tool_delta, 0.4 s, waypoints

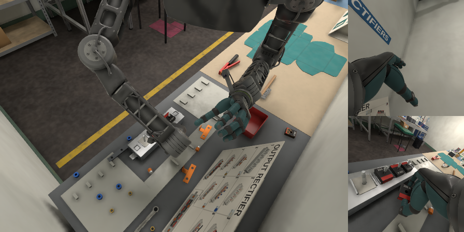R 10 772 422, -11 99 2, 23 1 97, 24, tips 16 20 106, 16 75 107, 6 44 64, -10 41 57. L 92 411 271, -82 15 -55, -27 75 61, 96, tips 15 12 123, 21 -106 124, 4 -106 125, -13 -107 122. Base. Camera 805, 2 81 58, 100 -3 0

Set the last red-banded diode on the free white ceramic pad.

R550491449506500449485t501509498i502490497m500500499r500500500 L500500500m500500500 B500500500
